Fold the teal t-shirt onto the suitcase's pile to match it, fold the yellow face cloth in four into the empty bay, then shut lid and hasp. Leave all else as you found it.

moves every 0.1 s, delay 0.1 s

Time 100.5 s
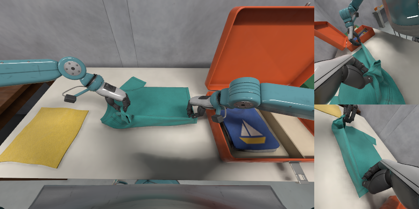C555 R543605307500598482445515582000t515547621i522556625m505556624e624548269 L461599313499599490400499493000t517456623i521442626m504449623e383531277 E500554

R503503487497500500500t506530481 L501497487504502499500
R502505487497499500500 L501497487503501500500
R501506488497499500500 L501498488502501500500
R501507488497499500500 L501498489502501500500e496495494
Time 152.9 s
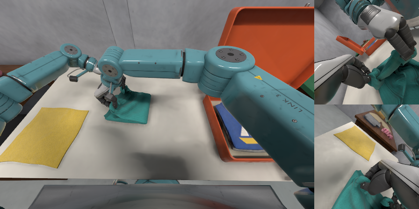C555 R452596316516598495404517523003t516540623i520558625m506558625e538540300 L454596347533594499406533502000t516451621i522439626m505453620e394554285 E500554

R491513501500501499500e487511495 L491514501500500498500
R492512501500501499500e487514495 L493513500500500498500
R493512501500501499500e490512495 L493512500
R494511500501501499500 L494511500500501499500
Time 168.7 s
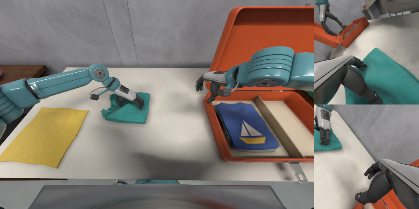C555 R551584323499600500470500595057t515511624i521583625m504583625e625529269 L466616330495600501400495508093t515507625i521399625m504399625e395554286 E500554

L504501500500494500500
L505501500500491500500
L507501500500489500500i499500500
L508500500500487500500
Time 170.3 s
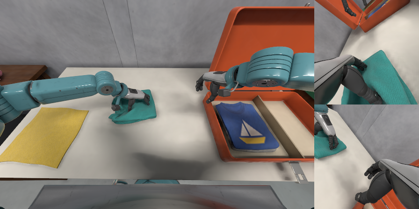C555 R551585323499600500470500595057t515511624i521583625m504583625e625529269 L476617330496600498413495451094t515507624i521399626m504399625e395553287 E500554

hold
Li500500499
hold
L501501500500498500500
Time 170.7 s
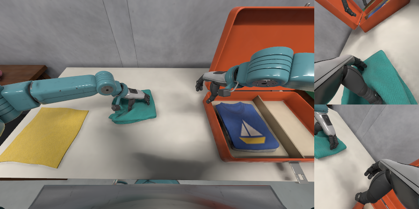C555 R551584323499600500470500595057t515511624i521583625m504583625e625529269 L476617330496600498413495451094t515507624i521398625m504399625e395553287 E500554

L501501500501497499500i500501501
L502502500501496499500
L503502500501495498500
L504502500501493499500m500499500
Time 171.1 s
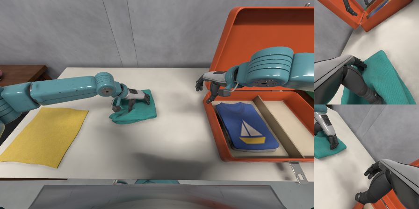C555 R551584323499600500470500595057t515511624i521583625m504583625e625529269 L477617330497600499415497447094t515508624i521399625m504399625e394554286 E500554

L504501500500490499500t500500499
L506501500500488500500
L506501500500487500500t501500499
L507501500500486500500
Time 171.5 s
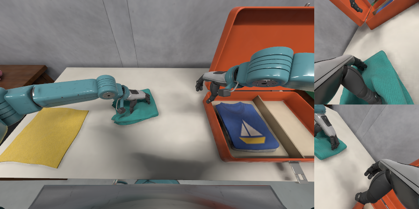C555 R551584323499600500470500595057t515511624i521583625m504583625e625529269 L479617330498600499423498437093t514507624i521399625m504399625e395556286 E500554

L507500500500485500500t501500501
L508501500500485500500t501500501i500499500e510506505
L508501500500485500500
L509500500500484501500
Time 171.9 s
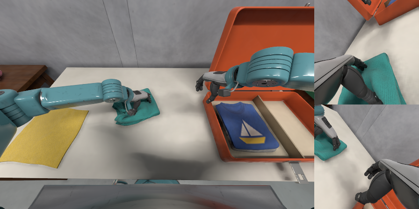C555 R551584323499600500470500595057t515511624i521583625m504583625e625529269 L482617329499600499438499422094t514508624i521399625m504399625e398559287 E500554

L509501499500484501500t502499500
L510501500500484500500
L510501500500484500500
L510501499500484500500
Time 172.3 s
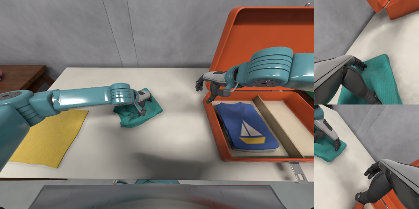C555 R551585323499600500470500595057t515511624i521583625m504583625e625529269 L486617329499600499458498409094t515507624i521399626m504399625e404563290 E500554

L511501499500484500500
L511501500500485500500e521505508
L511501499500486500500i500501500
L511500499500486501500
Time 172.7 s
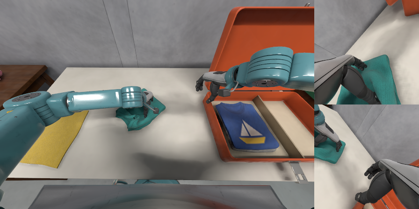C555 R551585323499600500470500595057t515511624i521583625m504583625e625529269 L490617329500600499482498402094t515507624i521399626m504398625e414566293 E500554

L511501499500487500500
L510501499500488500500
L509501499500488500500
L510500499500489500500m500501500
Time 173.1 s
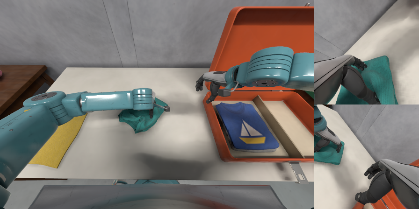C555 R551584323499600500470500595057t515511624i521583625m504583625e625529269 L494617329500600498499498400094t515507624i521399625m504398625e421568294 E500554

L509500500500491500500
L507501500500492500500
L506501500500493500500
hold
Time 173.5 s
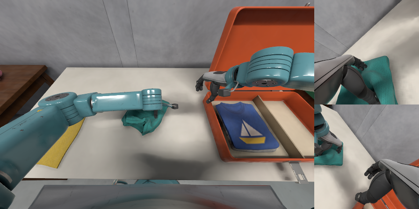C555 R551584323499600500470500595057t515511624i521583625m504583625e625529269 L498617328500600498514498401093t515507624i521399625m504398625e428570295 E500554

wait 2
Lm501501500
Li500499500
hold
Lt501499500
Lt501498500i500501500m500501500
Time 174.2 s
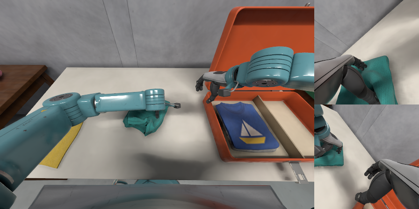C555 R551584323499600500470500595057t515511624i521583625m504583625e625529269 L499617328500600499517499401094t515507624i521398625m505399625e430571295 E500554

R498501501 L500497500t501497501
R496502502500501500500t500499500i500501500m500501500 L500493499500501500500t501496502i500501500m500502501
R494502503 L500489500i500501500
R492503504500502500500i500501500e493496509 L499486500500501500500t500499501m500501500e499490504
R491503504500503500500t500499500 L499484500500502500500i500502501
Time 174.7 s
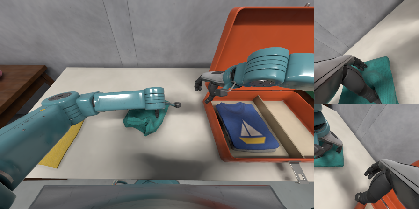C555 R549585324499600500471500596058t515510624i521583625m504583625e624529270 L499614328500600499516499401089t516504625i521400625m505400626e429570296 E500554

R490503504500503500500t500499500i500501500m500501500 L499483500500502500500t499494501i500505501m500502500
R490505505500503500500 L499484500500502500500t499504499i500501500m499500500
R489505505500503500500t500499500i500501500m501501500 L499484500501502500500t499502500m500501500
R488505506500503500500t500498500i500501500m501501500 L498486501501503501500t500493501i500504501m500504500
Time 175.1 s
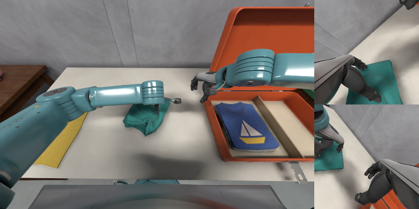C555 R545587326499600500475500597059t515510624i521584625m504584625e620529276 L498608328500600499513499401084t515501626i521404626m504402626e428566297 E500554

R487504506500503500500i500501500m500501500 L497488501501505501500t500500499i500501499m500501500
R487505506500504500500i500502500m500502500 L496491502500508500500t500498500i500503500m500502500
R486505506500504500500t500499500 L494493503500512500500t500507498i500496499m500500499
R486505506500504500500t500499500 L492494504500514500500t500502500i500499500m500501500
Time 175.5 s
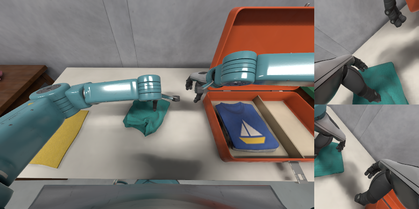C555 R540589328499600499480501598062t515508624i521585625m504585625e614529282 L497603329499600500505500400082t515501625i521405626m504404625e426563298 E500554

R486505507500504500500t500498500i500501500m500501500 L489494506500515500500t500493501i500506501m500503500
R486506507501504500500i500501500m500501500 L486494509500515499500t500498499i500502499m500501500
R486505507501504500500i500501500m500501500e484500513 L484494511500515499500t500493501i500503501m500503500
R486505506500504500500t500499500i500502500m500502500e484499512 L482495512500515500500t500505499i500497499m499500500e473489493
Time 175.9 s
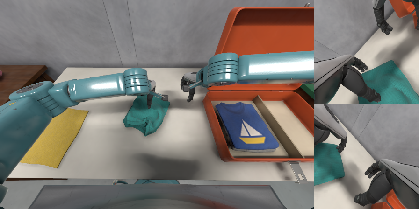C555 R534591331499600500486500599065t515507624i521587625m504587625e608530288 L493600331499600500484500401077t515499626i521408626m504406625e416561296 E500554

R487505506500504500500t500499500 L480496513499514500500t500501500i500500499m500501500e474488492
R487505506500503500500t500498500 L478497515499514500500t500492500i500506500m500503500
R487505506500503500500i500501500m500501500 L477498516500514500500t500500499i500501500m500501500
R487505506500503500500m500501500 L477497516500513500500i500502500m500501500
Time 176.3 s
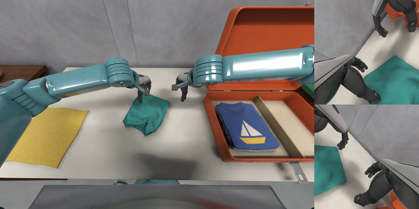C555 R528593334499600500491500600068t515506624i522588625m504588625e601530292 L484598337499600500463499407076t515498625i521408625m504407625e405556293 E500554

R488505505500503500500t500499500i500501500m500502500 L477498516500512500500t500498500i500505500m500503500
R489504505500503500500m500501500 L477498516500512500500t500501500i500499500m500501500
R489504505501503500500t500499500i500501500m500501500 L477499516500511499500t500494500i500502500m500502500
R490504505501503500500 L479499514500510499500t500501499i500497499m500499500
